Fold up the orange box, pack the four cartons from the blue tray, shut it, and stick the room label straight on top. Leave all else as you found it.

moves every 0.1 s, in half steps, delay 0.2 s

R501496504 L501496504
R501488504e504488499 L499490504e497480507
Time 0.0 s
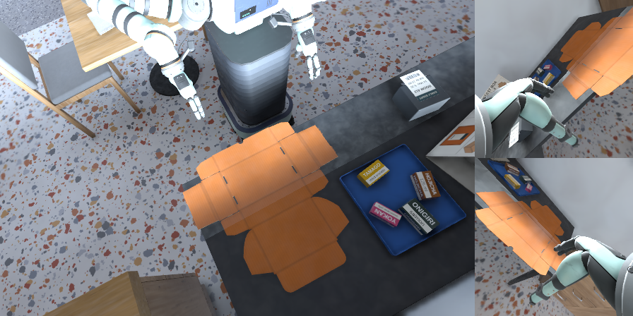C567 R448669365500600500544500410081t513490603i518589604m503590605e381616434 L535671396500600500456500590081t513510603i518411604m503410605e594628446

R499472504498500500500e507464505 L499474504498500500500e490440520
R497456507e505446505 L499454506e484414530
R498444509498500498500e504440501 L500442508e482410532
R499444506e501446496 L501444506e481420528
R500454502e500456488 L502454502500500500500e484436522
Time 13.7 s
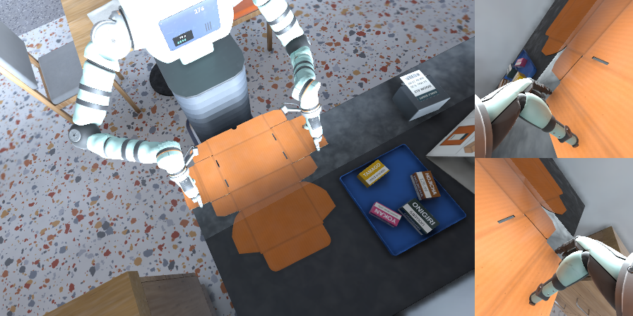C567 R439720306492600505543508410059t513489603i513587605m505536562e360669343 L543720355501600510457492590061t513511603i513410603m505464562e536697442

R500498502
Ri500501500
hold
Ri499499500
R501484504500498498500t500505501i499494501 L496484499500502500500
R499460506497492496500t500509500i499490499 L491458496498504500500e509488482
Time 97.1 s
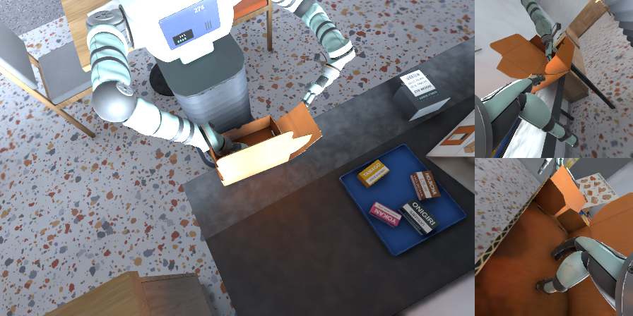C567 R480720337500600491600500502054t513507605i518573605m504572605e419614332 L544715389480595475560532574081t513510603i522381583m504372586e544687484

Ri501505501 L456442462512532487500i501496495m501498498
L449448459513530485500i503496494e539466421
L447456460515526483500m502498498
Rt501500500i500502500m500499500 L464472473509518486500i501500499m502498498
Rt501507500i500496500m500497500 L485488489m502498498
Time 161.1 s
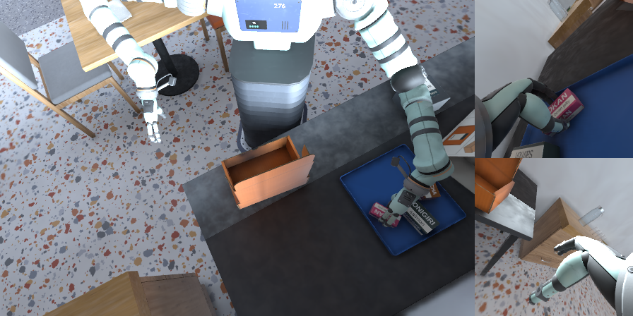C567 R413690357499600491492491401081t513490603i518589604m504590605e378612438 L592717285487597481555523580040t513487605i518434605m504434605e614680383

L499432504t502471490i499522494m500511498
L491414514
L481408526500498500500t503472491i500521495
L465412542500496500500t502474492i500519495m501509498
L452420556500494500500t502477493i500516496m501508498e529480525
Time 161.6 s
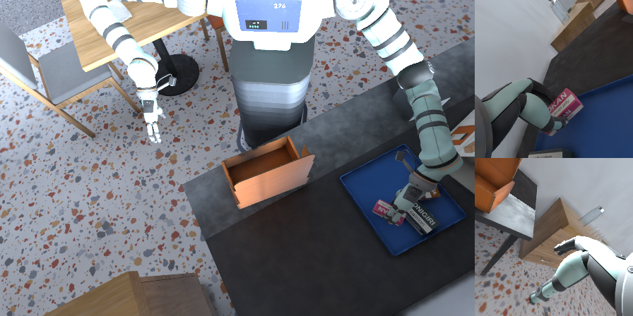C567 R413690357499600491492491401081t513490603i518589604m504590605e378612438 L591705286487597481555523580035t512483604i517436605m503436605e619675384

L447424562500492502500t501479495i500514497m500506499
L445426564500492502500t501482496i500512498
L445426564502494502500t501483496i500511498m500505499
L445426562502494502500t501484497
L445426562500494500500
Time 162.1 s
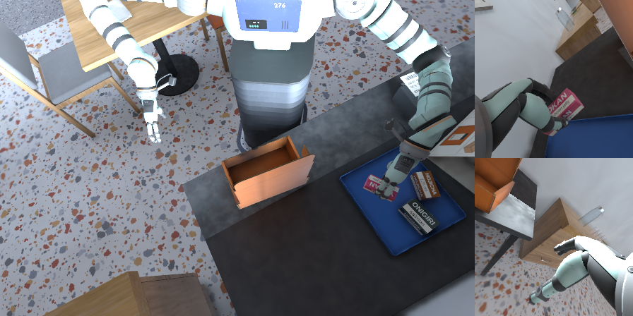C567 R413690357499600491492491401081t513490603i518589604m504590605e378612438 L579683300489597480549523584035t512484604i517437605m503436605e628668390

L445424564500494500500t502480495i500513497e513454485
L445424564502494502500t502478494i500514497m500506498e508448478
L443426562502492502500t502476493i500516496m500508498e504438471
L439432561500490500500t502475493i499517496m500509498e496432462
L432440558500488500500t502475493e486432448
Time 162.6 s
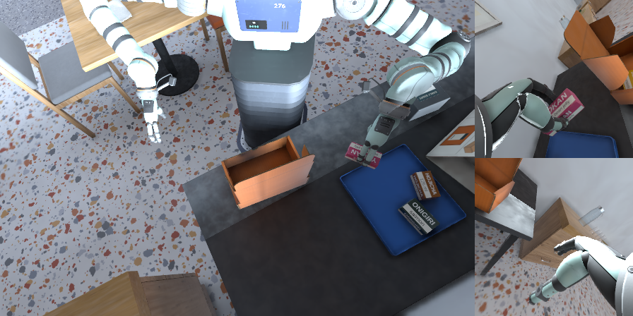C567 R413690357499600491492491401081t513490603i518589604m504590605e378612438 L564663317490597480544523587035t512485604i518437605m504436605e632655388

L425450554502486502500e466434431
L418460551502482502500t502476494i500516497m500508499e444438415
L412470548500480502500t502477494i500515497m500507499e420438406
L405478545500476502500t502478495i500514497e399428402
L399480545500474502500t502480495i499512497m500506498e376408409
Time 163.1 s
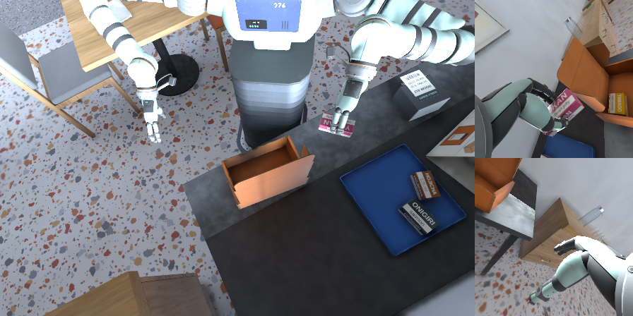C567 R413690357499600491492491401081t513490603i518589604m504590605e378612438 L545649332493598479531522592035t512485604i518437605m503436605e625637371

L399482545500474500500t502482496e359394428
L399482547500476500500t501483497i499510498m500505499e355376458
L401484546500476502500i500511498e354360494
L404488542500474502500t501481496i500512498e355368521
L411492536498474502500m500506499e361392540
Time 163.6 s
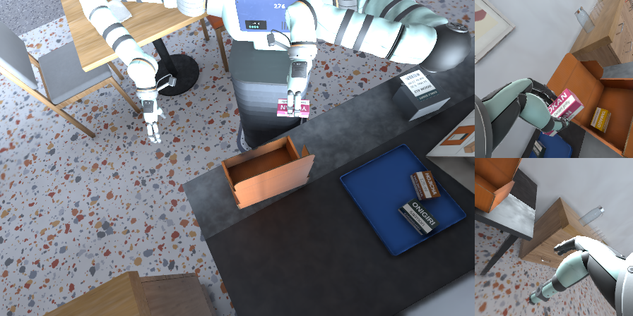C567 R412690357499600491492491401081t513490603i518589604m504590605e378612438 L517646344499597478509522597036t513485605i518437605m503436605e590609351

L423506523500476502500e380424544
L438522508500480502500t502482496e402452542
L457542488500484502500e422478530
L470560473500488502500e436502515
L482574463500490502500e449524498
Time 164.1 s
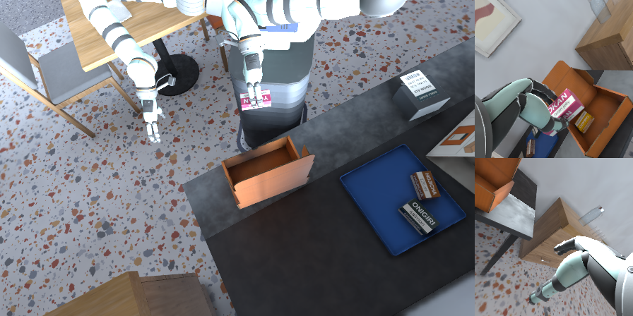C567 R412690357499600491492491401081t513490603i518589604m504590605e378612438 L494648351505597477485523596036t512485605i518437605m503436605e554582361

L493586454500490502500e456542486
L496590450501490504500e464550481
L496592450500490502500e465558478
L498590447500492502500
L499586445500492502500
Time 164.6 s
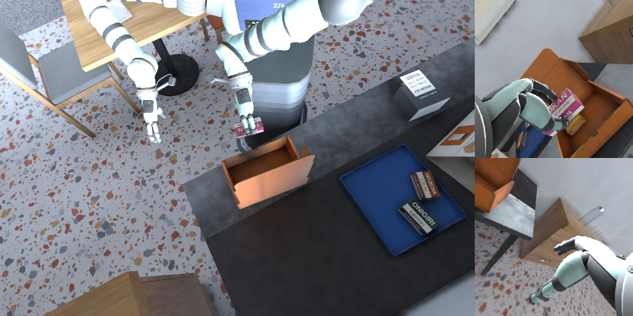C567 R412690357499600491492491401081t513490603i518589604m504590605e378612438 L489669340507597478473523594036t513485605i518437605m503436605e539588362

L503572434500494502500
L507556421500498502500
L511540410
L514528407
L512516438
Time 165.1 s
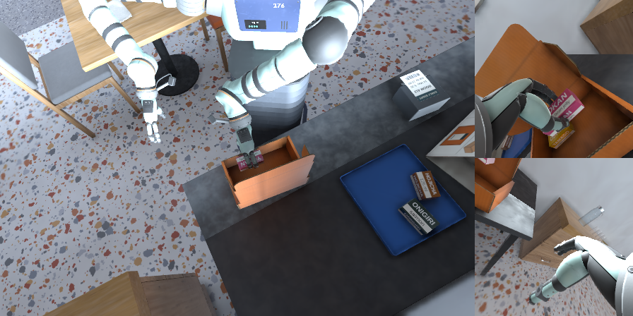C567 R412690357499600491492491401081t513490603i518589604m504590605e378612438 L489691322509597479466523591036t513485605i518437605m503436605e536607354

L506504478
hold
L503498504
hold
hold
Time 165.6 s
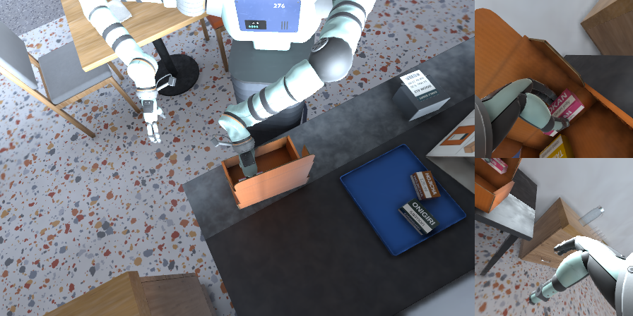C567 R412690357499600491492491401081t513490603i518589604m504590605e378612438 L490695308508597479467523591036t513485605i518437605m503436605e539615351

hold
L504500501
hold
hold
hold
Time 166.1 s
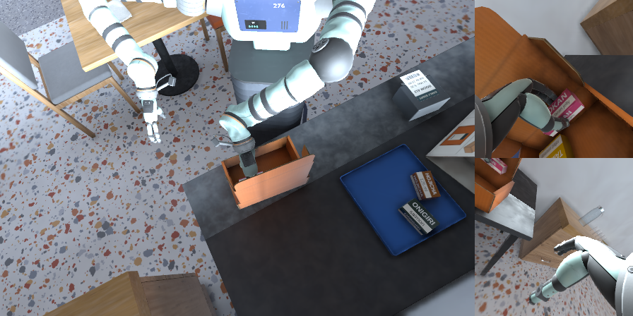C567 R412690357499600491492491401081t513490603i518589604m504590605e378612438 L490695308508597479467523592036t513485605i518437605m503436605e540615351

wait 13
L502530502
L502566500
L502578500t500482496i499511498m501506498
L502572502e497576496
L502556502e504566497
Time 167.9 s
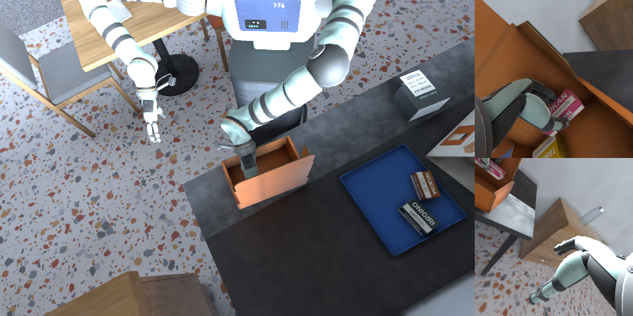C567 R412690357499600491492491401081t513490603i518589604m504590605e378612438 L490703308508597479467523592036t513485605i518437605m503436605e538621350

L504538501
L502518502t501480495i500512497
hold
hold
Lt502478495i500514497m500508498
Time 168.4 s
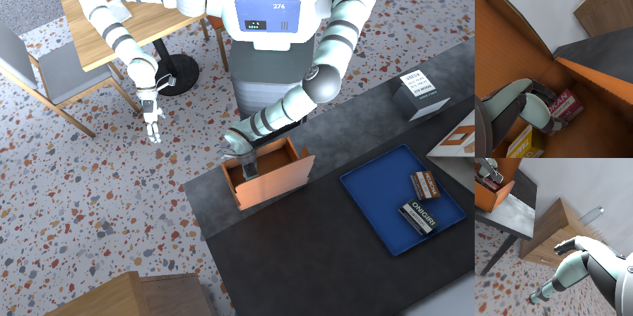C567 R412690357499600491492491401081t513490603i518589604m504590605e378612438 L490717307508597479467523592036t511485605i517437605m504436605e538634350

Lt503477494i499515497
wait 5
Lt503478495
hold
hold
Lt503479495i500514497
Lt503480495
hold
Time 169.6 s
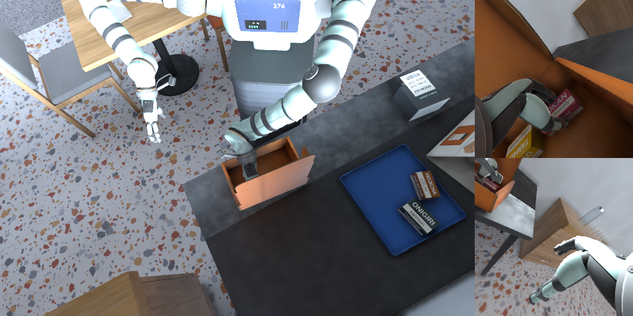C567 R412690357499600491492491401081t513490603i518589604m504590605e378612438 L490717308508597479467523592035t512484605i518437605m504436605e538634350

hold
hold
hold
hold
hold
hold
hold
hold
hold
Lt504479495
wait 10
Lt503485497i499510498m500506498
L502500502t501496500i500503500m500502500
Lt500501500i500499500m500499500
Lt500501500i500499500m500498500
Lt500501500i500499500
hold
L502490502
L502464502
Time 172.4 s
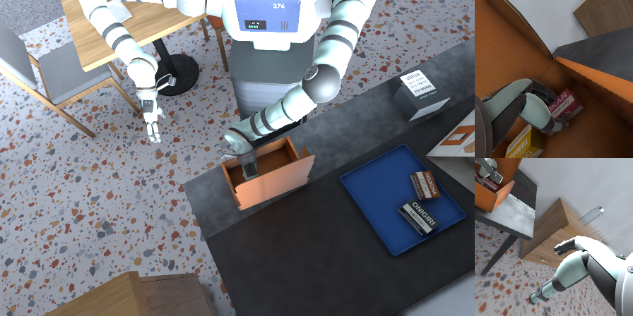C567 R412690357499600491492491401081t513490603i518589604m504590605e378612438 L490717308508597479467523592040t512486605i518434606m504434605e538634350

L502436502
L503412504
L501402514t500501500
L498420541m500501500
L495444568t501500500
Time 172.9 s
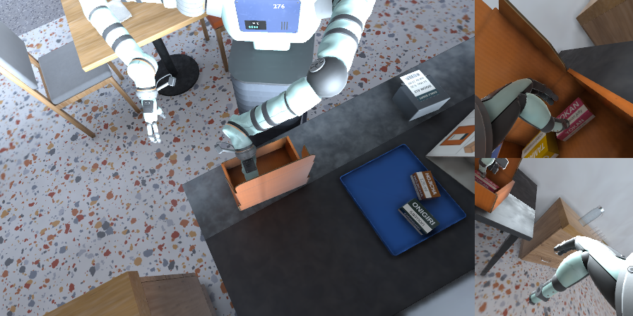C567 R412690357499600491492491401081t513490603i518589604m504590605e378612438 L490705308508597478467523592040t512487605i518435606m504434605e540625349

L500454582502496500500
L508452580502494500500e482434524
L524440558502490502500e483408538
L542424537503484504500e497390547
L553412520505482503500e524402540
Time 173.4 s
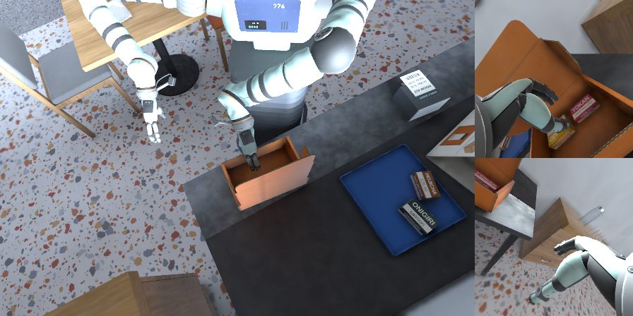C567 R412690357499600491492491401081t513490603i518589604m504590605e378612438 L490689325508597479465523591040t513487605i518435606m504435605e539607353

L559406511505482503500e549418531
L561406508505480503500e560432527
L560408506505480503500
L562412506505480503500
L564422506503480504500
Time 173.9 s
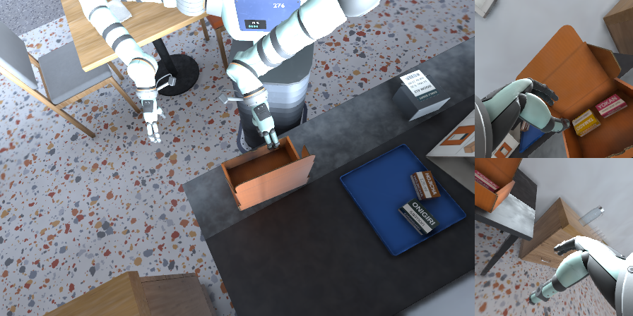C567 R412690357499600491492491401081t513490603i518589604m504590605e378612438 L504666330506598482451519585040t513487605i518435606m504435605e548582363

L570442502503478504500
L577464497505478503500
L584490489505476505500e564500502
L589512484503476505500e564512493
L594530481503476505500e563520489
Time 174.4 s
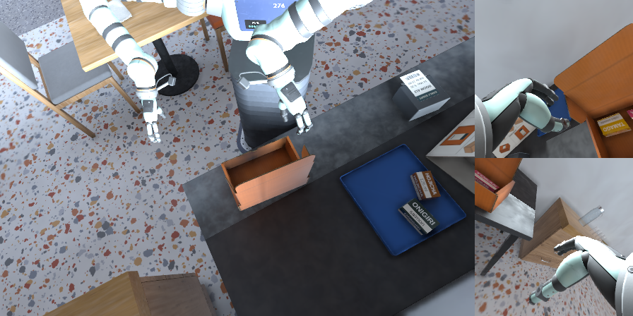C567 R412690357499600491492491401081t513490603i518589604m504590605e378612438 L522649331505599486435513575040t513487605i518435606m504435605e567570371

L596540481505474505500e559524488
L596546481505474505500e553524491
L596546483503474505500e552526494
L598546482503474505500
L598546480503476505500
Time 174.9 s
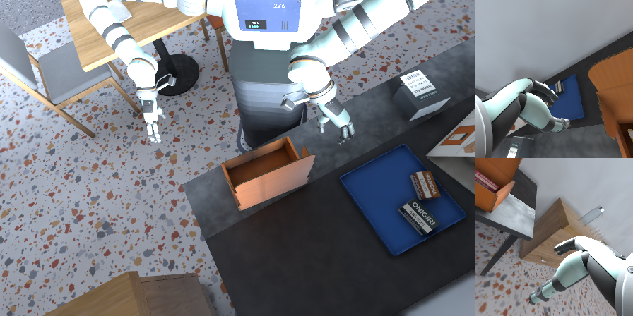C567 R412690357499600491492491401081t513490603i518589604m504590605e378612438 L547658325501600492419506558040t513487605i518435606m504435605e584575369

L598548480503476505500
L596546481503476505500e561550498
L594546481503476505500e571566500
L596546481503474505500e566566503
L598546478503474505500e556562507
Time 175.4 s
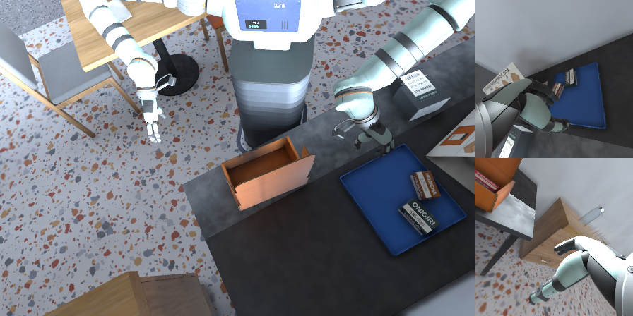C567 R412690357499600491492491401081t513490603i518589604m504590605e378612438 L573671319497600495407499537040t513487605i518435606m504435605e602586368

L596546481503476505500e547556509
L594546481501476506500e532544506
L594544479501476506500
L594544481501476506500
L594546481503476505500e515546495
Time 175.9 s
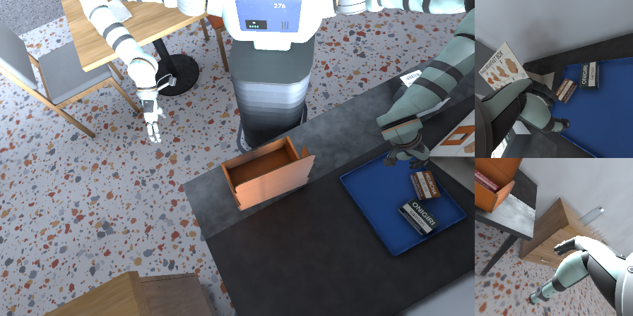C567 R413690357499600491492491401081t513490603i518589604m504590605e378612438 L600685313492600498401492514040t513487605i518435606m504435605e617602370

L594546479503474505500
L584542481501478506500
L549522488498488502500
hold
hold
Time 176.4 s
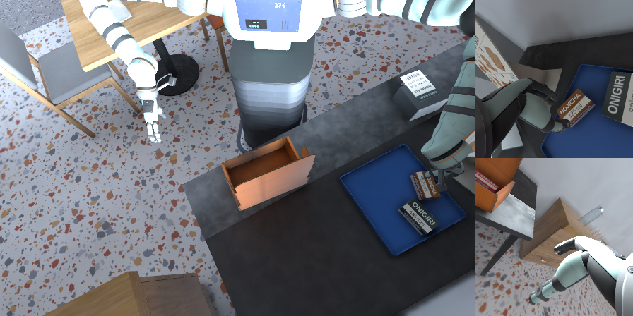C567 R413690357499600491492491401081t513490603i518589604m504590605e378612438 L625698308486599500401486490040t513487605i518435606m504435605e620613369

hold
hold
hold
L498498500
L496496501
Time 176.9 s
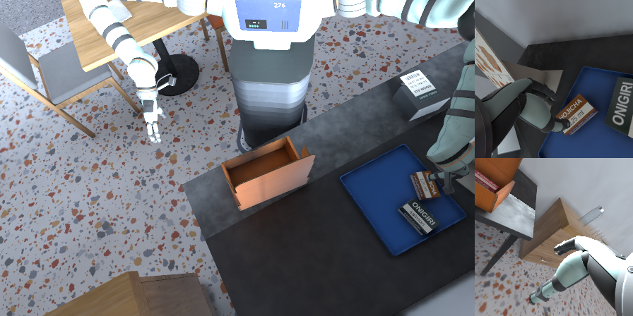C567 R413690357499600491492491401081t513490603i518589604m504590605e378612438 L627699307487599498402486489040t513487605i518435606m504435605e620614369

hold
hold
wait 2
L500498502m500499500
L500504502t500506500i500494500m500494500
L500512502t500511500i500488500m500488500
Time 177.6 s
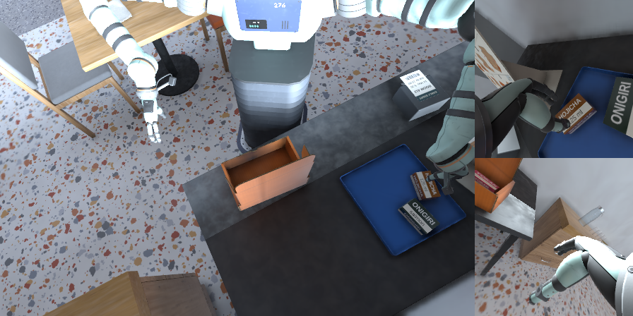C567 R413690357499600491492491401081t513490603i518589604m504590605e378612438 L626699307486599498402486489040t513487605i518435606m504435605e620614369

L500514502
L500514502
L500514502
L500514502
L498512502
